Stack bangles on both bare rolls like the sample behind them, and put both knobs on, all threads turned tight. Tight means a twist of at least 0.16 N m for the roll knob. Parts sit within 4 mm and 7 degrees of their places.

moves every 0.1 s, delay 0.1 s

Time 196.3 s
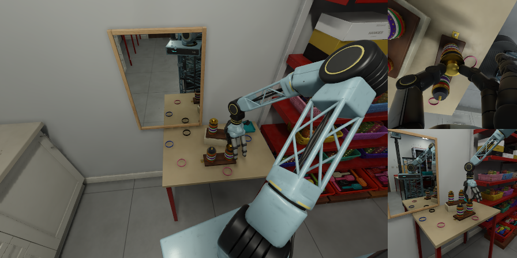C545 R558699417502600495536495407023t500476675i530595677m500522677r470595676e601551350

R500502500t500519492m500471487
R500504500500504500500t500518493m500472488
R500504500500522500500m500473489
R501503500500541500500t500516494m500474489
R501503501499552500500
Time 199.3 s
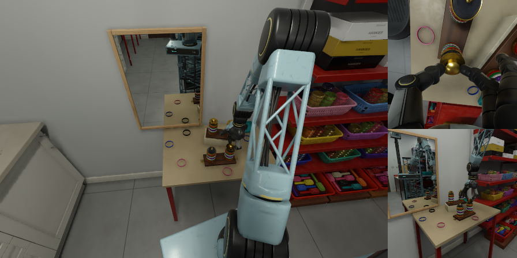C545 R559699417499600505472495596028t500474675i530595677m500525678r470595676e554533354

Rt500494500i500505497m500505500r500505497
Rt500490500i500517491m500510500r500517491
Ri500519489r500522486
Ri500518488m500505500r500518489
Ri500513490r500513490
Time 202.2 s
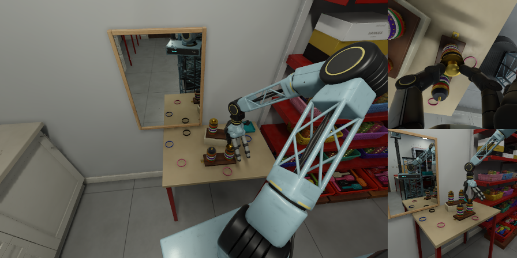C545 R559699418502600495537495407027t500474676i530624657m500524679r470625657e602551351

Rt500513494i500493506m500477490r500493506
R499500500500512500500t500515494i500492506m500476490r500492507
R500500501500531500500t500517494i500492506m500474490r500492506
R500500501499546500500i500492506r500492506
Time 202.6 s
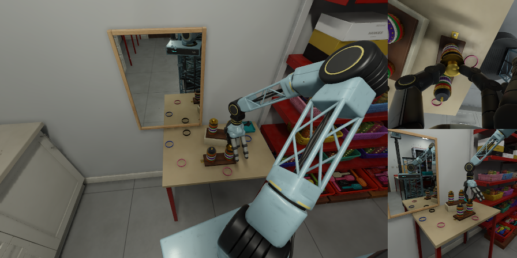C545 R558700418501600496525495403026t500474675i530617663m500523678r470618663e601551351

R500500501499552500500i500492505r500492506
R500500501499554500500i500492505r500492505
R500500501499554499500i500492505r500494504
R500500501499554499500i500492505r500497502
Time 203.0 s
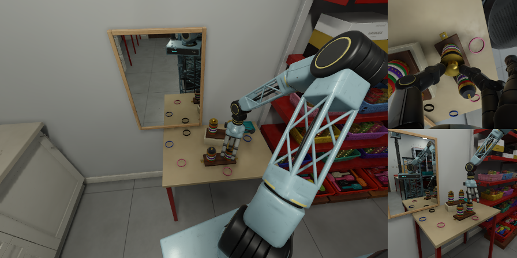C545 R559700418497600496453495412026t500474675i530608669m500523678r470607670e593546351

R500500501499555500500i500492504r500496502
R500500501500556500500i500492504r500497501
R501500501500556500500i500493504r500498501
R501500501500556500500r500496502
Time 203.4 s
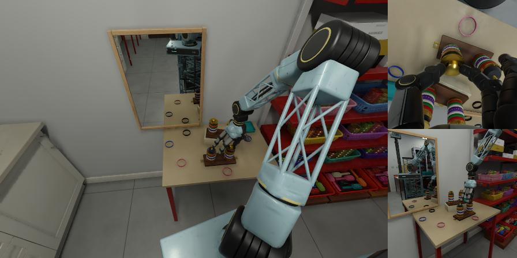C545 R559700418495600499402495482026t500474675i530597675m500523678r470603673e579538352

R501500501500556500500
R501500501500556500500
R501500501500557500500r500497501
R501500501500555500500
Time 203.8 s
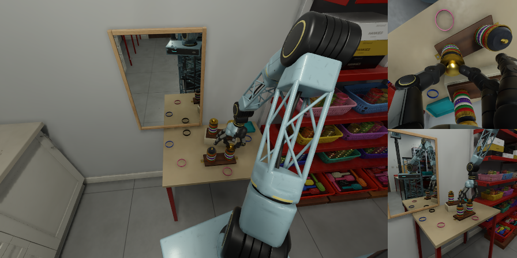C545 R559700417496600503413495550026t500474675i530595677m500523678r470600674e570535353

R502500501500548500500r500497501
R502500501500538500500t500517494r500497501
R502500501500528500500
R502500501500519500500
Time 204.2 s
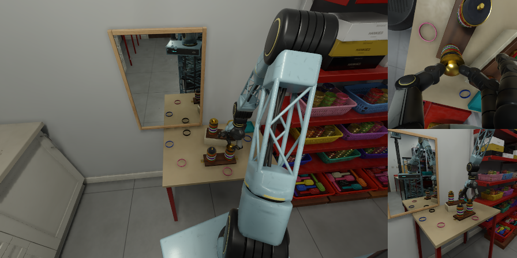C545 R559700417498600504460495592025t500474676i530595677m500522678r470596676e558533354

R502500501501510499500
hold
hold
Rt500517494m500477491
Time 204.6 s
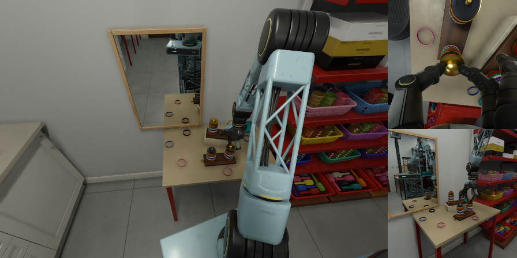C545 R559700417499600504473495596025t500474676i530595677m500522678r470595676e554533355

Rt500508497m500489496
Rt500499500m500499500
Rm500501500
Rt500499500
Rt500499500m500501500
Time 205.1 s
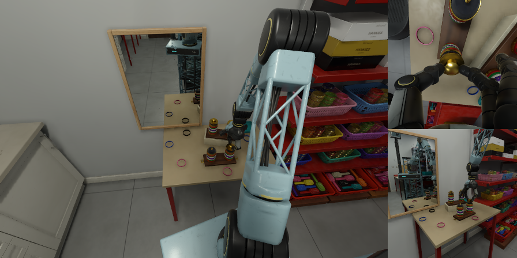C545 R559700418499600505473495596028t500472676i530595677m500523678r470595676e554533354

Rt500498500m500502500
Rt500495500i500504498m500506500r500504498
Rt500491500i500516491m500509500r500515492
Ri500522486m500509500r500520488
Rt500495500i500521486r500519488
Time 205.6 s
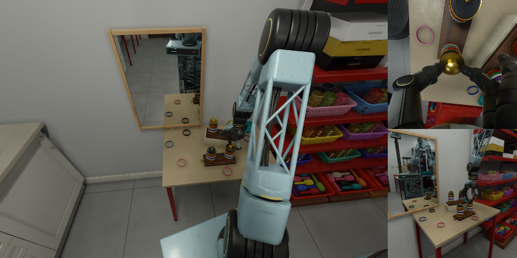C545 R559700418499600505472495596037t500468676i530600674m500529678r470600674e554533354

Ri500514490r500515489
Ri500509494
Ri500505496r500507495
hold
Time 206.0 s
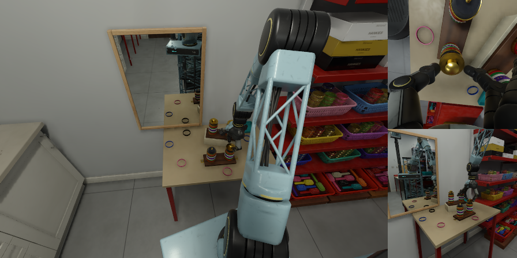C545 R559700417499600505472495596048t500463676i530623659m500535678r470621660e554533354

R500500500500486501500i500501499
R501500501500465501500i500504497r500503498
R502500500500449500500r500501499
R500500501500444500500i500502498
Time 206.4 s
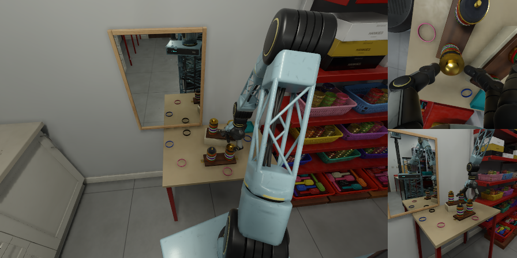C545 R559700418497600504443495582048t500463676i530623658m500535678r470625657e562534354

R499500501500444501500
R501500501500445501500r500502498
R501500501500445501500
R499500501500445501500
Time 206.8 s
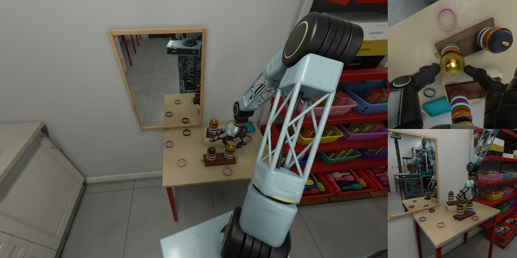C545 R559700418495600501401495515048t500463676i530625657m500535678r470622659e576537352

R499500500500445501500
R500500500501445501500r500503497
R499500501501445500500
R499500500500446500500e526515499
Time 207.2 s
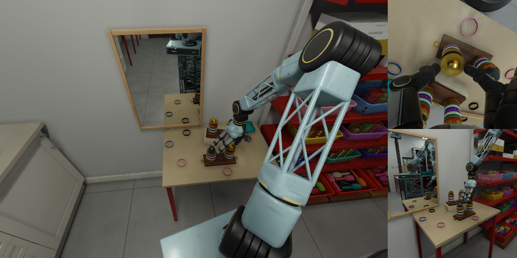C545 R559700418496600497421495439048t500463676i530625657m500535678r470622659e588542352

R498500500500447500500
R499500500500448501500
R499500500500448501500t500503500m500497500r500503498
R499500499500447500500t500507500m500493500
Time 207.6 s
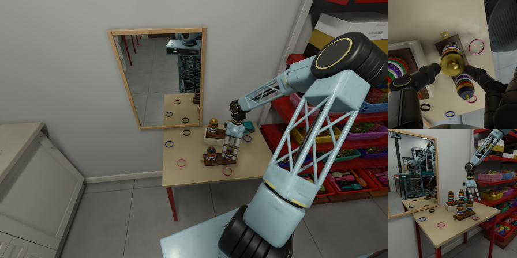C545 R559700418499600495476495403048t500463676i530625657m500535678r470622659e595547351

R500500499501455500500t500510500m500490500
R499500499501475500500t500511500m500489500
Rm500493500
R499500500500500500500t500504499i500498501m500493498r500499501
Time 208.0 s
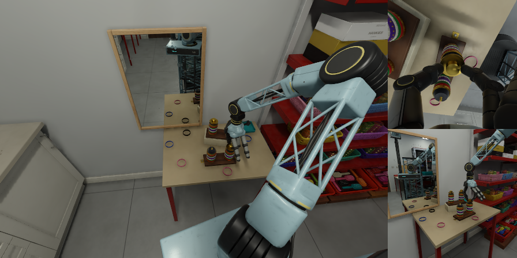C545 R559700418502600496537495407028t500473676i530625657m500525678r470624657e601551351

Rt500508497i500494505m500485495r500494505
Rt500514494i500493506m500476490r500493506
R500500500500508500500t500516494i500492506m500475490r500492506
R500500500500527500500t500517494i500492506m500473489r500492506
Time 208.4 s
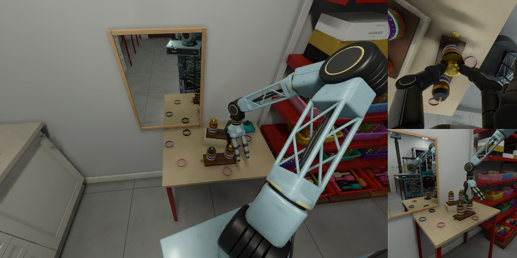C545 R559700418502600496535495407026t500474676i530619662m500523678r470619662e601551351

R500500501499544500500i500492506r500492506e487491502
R500500501499552500500i500492505r500492505
R500500501499553500500t500517494i500492505r500492505
R500500501499553500500i500492505r500492505
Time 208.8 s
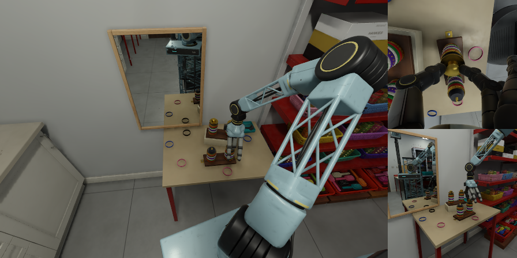C545 R559700418499600496484496401026t500474676i530610668m500523678r470611668e596548351

R500500501499554500500i500492505r500492505
R500500501499554500500i500492504r500492505
R500500501499554500500i500493503r500493504
R500500501499554500500
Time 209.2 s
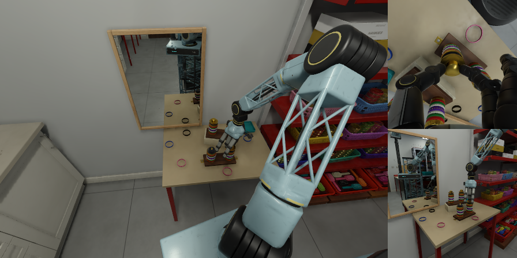C545 R559700418496600498414495449026t500474676i530599674m500523678r470600674e584540352

R501500501499556500500i500496502
R501500501500556500500
R501501502500556500500
R501501502500557500500
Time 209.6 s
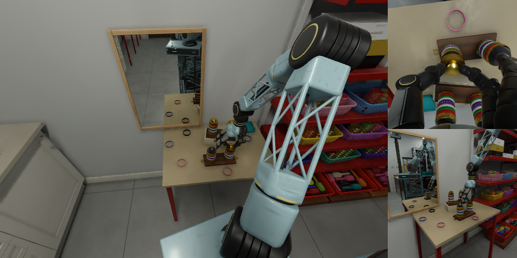C545 R559700417496600501401495516026t500474676i530595676m500523678r470597676e574537353

R501500502500556500500
R501500501501550500500
R502500502501542500500
R502500502501531500500
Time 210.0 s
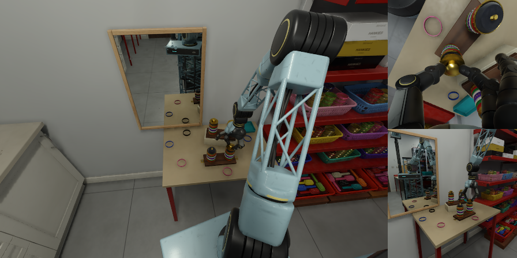C545 R559700417497600504441495581026t500474676i530594677m500523678r470597676e561534354

R502500502500522500500
R502500501501512500500
R502500501501505500500t500519493m500475490r500499500
hold
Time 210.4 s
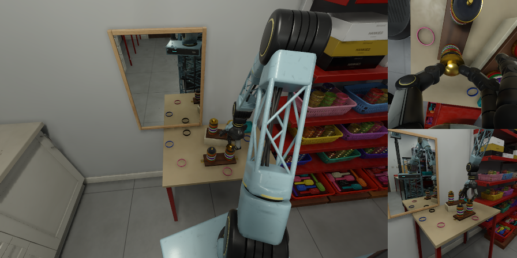C545 R559700417498600504472496596025t500473676i530594677m500522678r470597676e555533355

hold
Rt500511496m500485495
Rt500502499m500497499
Rt500499500m500501500
hold
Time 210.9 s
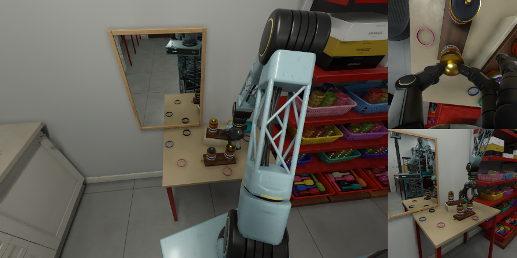C545 R559700417498600504473495596027t500473676i530594677m500523678r470596676e555533355

Rt500499500m500501500
Rm500501500
Rt500495500m500504500
Rt500492500i500514493m500508500r500513493
Rt500492500i500520489m500510500r500519489
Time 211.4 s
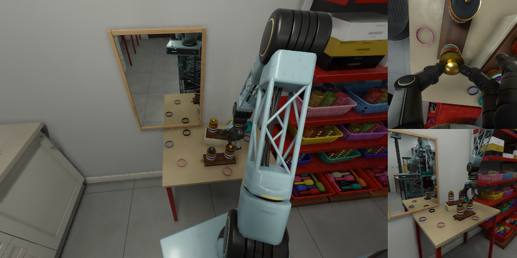C545 R559700418498600505473495596033t500470676i530594676m500526678r470596676e555533354

Ri500519489m500507500r500522486
Ri500515489r500516489
Ri500512491r500510492
Ri500509493r500506495
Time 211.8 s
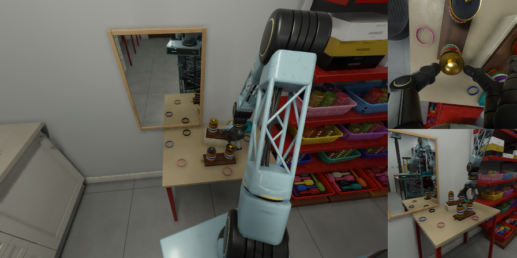C545 R559700418498600505473495596047t500464676i530617663m500534678r470620661e555533354

Rr500503498
R501500500500492500500i500502498r500504497
R501500501500471500500
R500500501500453500500i500502498r500502498
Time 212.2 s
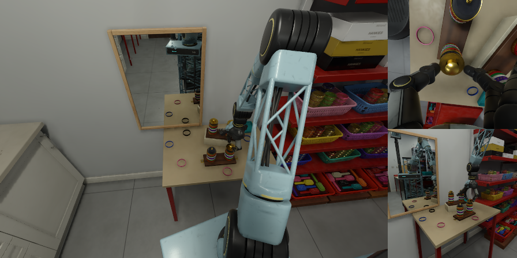C545 R559700417498600505464495593048t500463676i530623659m500534678r470624657e558533354

R500500501500445501500
R500500501500444501500
R500500501500444501500i500504497
R499500501500444501500r500503497
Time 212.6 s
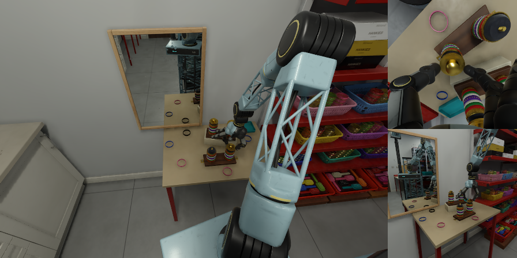C545 R559700418496600502413495549048t500463676i530622659m500534678r470623659e569535353

R499500500500445501500i500502498
R500500500501445501500
R500500501501445501500e532514497
R499500501500445500500
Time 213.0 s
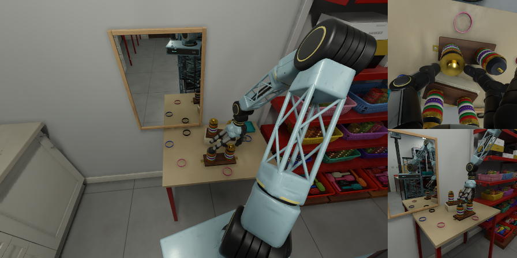C545 R559700418495600498404495471048t500463676i530625656m500534678r470622659e582540352

R499500500500446500500
R498500500500447501500
R499500500500448501500
R500501500500448500500t500503500m500498500r500502498
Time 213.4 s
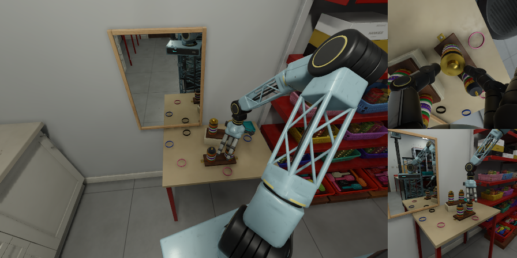C545 R559700418498600495453495412048t500463676i530625656m500534678r470622659e593546351

R499500500501447500500t500506500m500494500
R499500499501451501500t500509500m500491500
R499500499500469501500t500511500m500489500r500503497
R500500499500488500500t500512500m500489500
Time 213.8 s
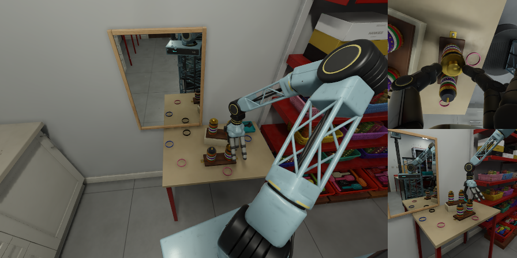C545 R559700418501600495532495405035t500469676i530625656m500528678r470621660e602552351

Rt500505498i500498502m500494498r500503497
Rt500508497i500494505m500486495r500499500
Rt500514494i500493506m500477490r500496503
R499499500500504500500t500516494i500493506m500475490r500494505e501501500
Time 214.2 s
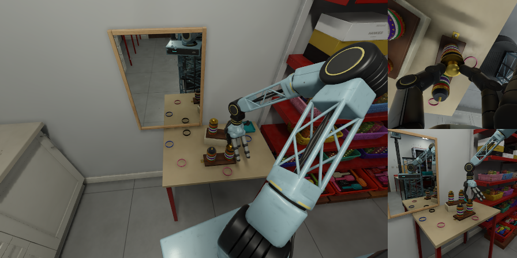C545 R559700418502600495536495407026t500474676i530623658m500524678r470620662e602552351

R500499500500521500500t500518493i500492506m500473489r500495504
R500500501499539500500i500492506r500496503
R500500501499550499500i500492506
R500500501499553499500i500492505r500497502
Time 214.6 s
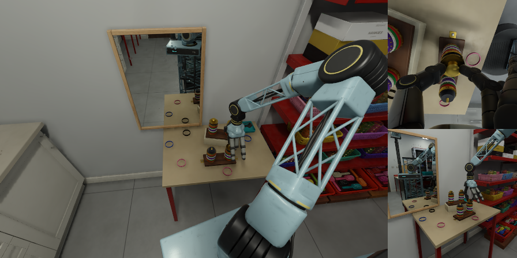C545 R559700418500600495509495401025t500475676i530614666m500523678r470612668e599550351

R500500501499554500500t500517494i500492505
R500500501499554500500
R500500501499554500500i500494503r500499501
R500500501500554500500
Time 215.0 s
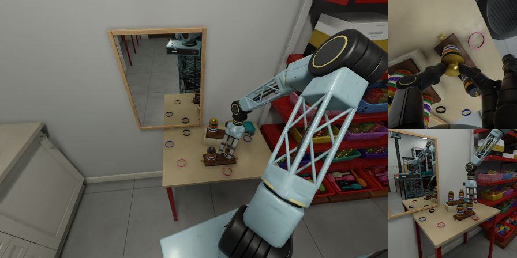C545 R559700418497600497430495429025t500475676i530604672m500524678r470608670e587543352

R500500502500555500500
R500500502499556500500i500496502
R500500502499556500500i500495502
R501500502500556500500
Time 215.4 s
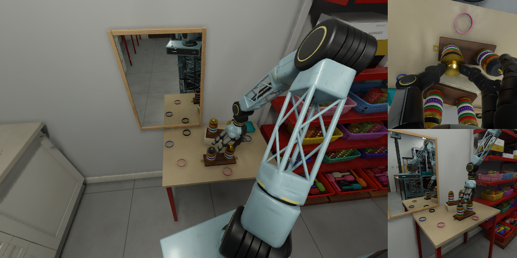C545 R559700417495600499400495500025t500475676i530599675m500523678r470606672e576537353

R501500502501557500500
R501500502501557500500
R501500503500552500500
R502500503500544500500
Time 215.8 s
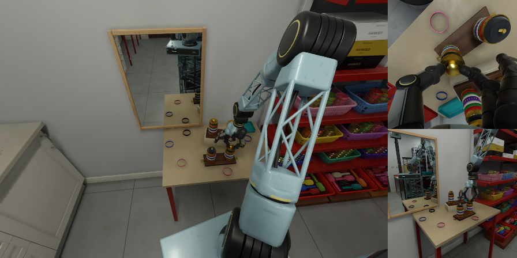C545 R559700417496600503431495572025t500474676i530595676m500523678r470606672e563534354

R502500502501534500500
R503500502501525499500
R503500502501516499500i500499500m500475490
hold
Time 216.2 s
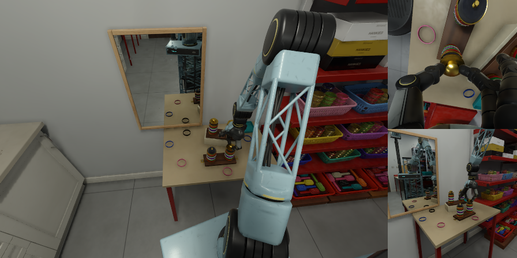C545 R559700417498600504469496595025t500474676i530595676m500522678r470606672e555533355

hold
hold
Rt500510497m500487496
Rt500501500m500499500r500501500
R503500502501500500500t500499500m500501500
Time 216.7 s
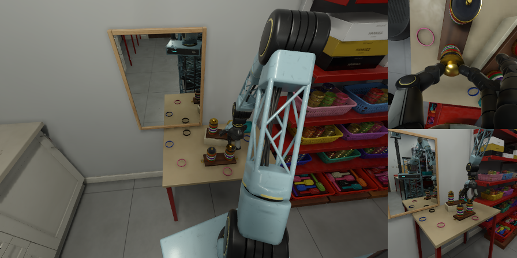C545 R559700417499600504473496596026t500473676i530594676m500522678r470606672e555533355

R503500501
Rt500499500m500501500r500500501
Rt500499500m500501500
Rt500495500i500502499m500505500r500501500
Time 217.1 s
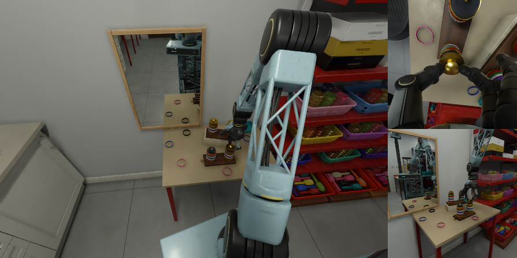C545 R559700418499600505473495596029t500472676i530594676m500524678r470604673e555533355

Rt500492500i500516492m500509500r500507496
Rt500492499i500520489m500510500r500516489
Rr500511492
Ri500515490r500513490
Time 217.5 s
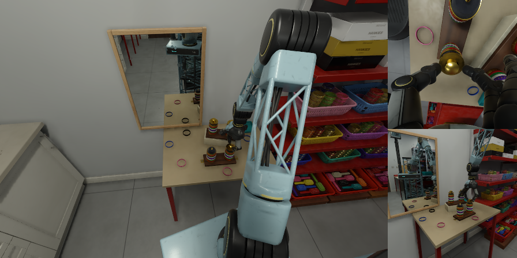C545 R559700418499600505473495596044t500465676i530610668m500532678r470612668e555533355

Rt500499500i500512491r500510492
Ri500509493r500508493
Rr500506494
R500500501500488500500i500502498r500507493
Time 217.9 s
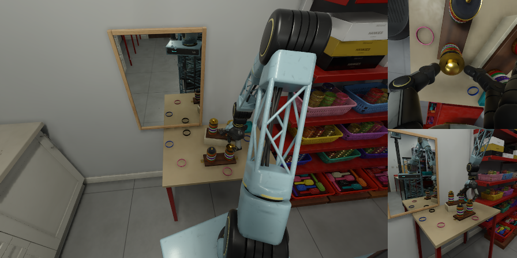C545 R559700418499600505472495596048t500463676i530624658m500535678r470621661e555533355

R500500501500467500500r500505495
R501500500500451501500r500504497
R501500500500445501500i500502498e541507495
R500500501500444501500i500503497r500504497
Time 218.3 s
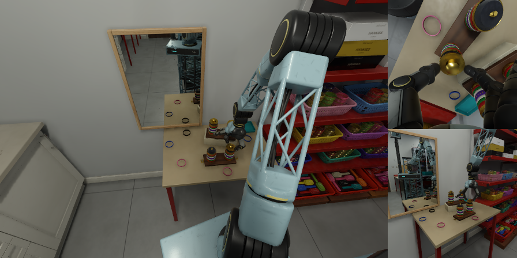C545 R559700418497600503429495571048t500463676i530622659m500535678r470623659e562534354

R499500502501444501500r500501499
R499500501500445501500
R500499500500445501500i500504496
R500500500500445501500r500502498
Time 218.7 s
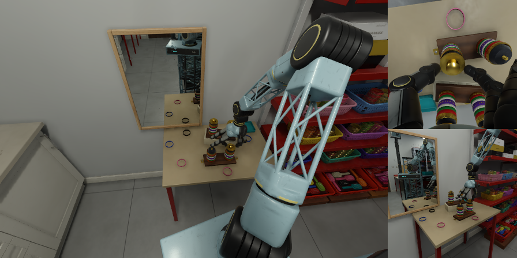C545 R559700418495600499401495487048t500463676i530622659m500535678r470623659e581539352

R499500501501444501500
R499500501501445500500
R499500500500446500500
R499501500500447500500
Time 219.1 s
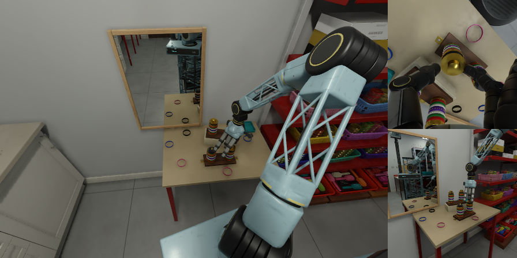C545 R559700418497600496440495420048t500463676i530622659m500535678r470623659e592545352

R499501500500448501500
R499500500500448501500t500503500i500503498m500497500r500502498
R499500499500447500500t500506500m500494500
R499500499501454500500t500509500m500490500
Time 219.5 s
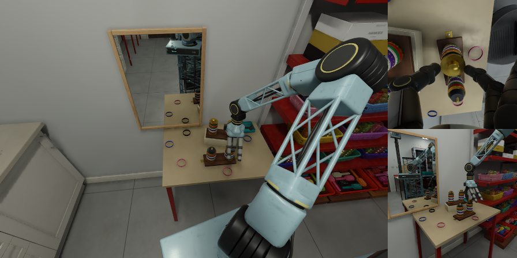C545 R559700418500600495503495400046t500464676i530623658m500533678r470623659e598550351

R499500499501473500500t500511500m500489500
R500499500500491500500t500512500m500489500
Rt500503499i500499501m500495498r500502498
Rt500505497i500494505m500488495r500499501
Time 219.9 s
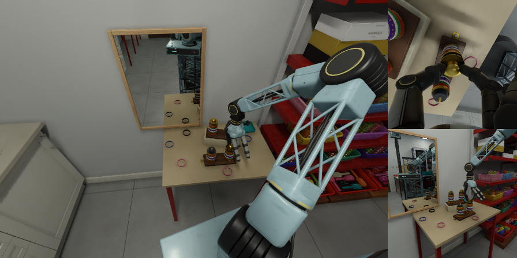C545 R559700418502600495536495407026t500475676i530624657m500525679r470622659e602552351

Rt500511495i500493506m500478490r500496503
R499500500500506500500t500514494i500492506m500475489r500493506
R500500501500525500500t500516495i500492506m500474490r500491507
R500500501500543500500i500492506r500492506e487491501
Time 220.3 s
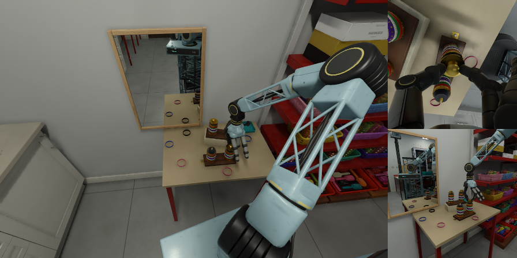C545 R559700418501600495530495405025t500475675i530617663m500523677r470617664e602552351

R500499501499551500500i500492505r500493505
R500500501499553500500i500492505
R500500501499554500500i500492505r500496502
R500500501499555499500i500492505r500497502
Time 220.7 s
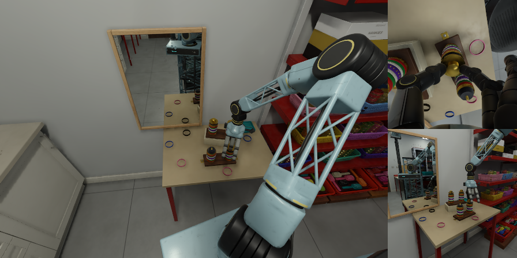C545 R559700418497600496450495413025t500475675i530606670m500524678r470608670e593546351

R500500501499554500500i500492505r500496502
R500500502499554500500i500493504r500495503
R500500502500555500500r500497502
R500500502500556500500r500496502
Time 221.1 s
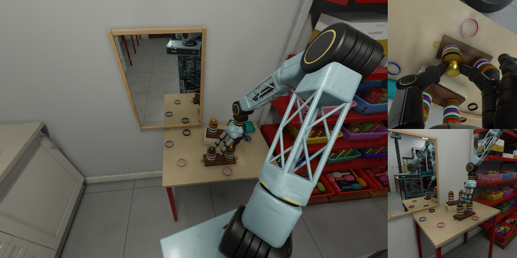C545 R559700418495600498407495464025t500475675i530598675m500524678r470604673e585541352

R500500502500557500500r500498501
R500500503500557500500
R501500503500557500500t500515494r500499500
R501500503501556500500
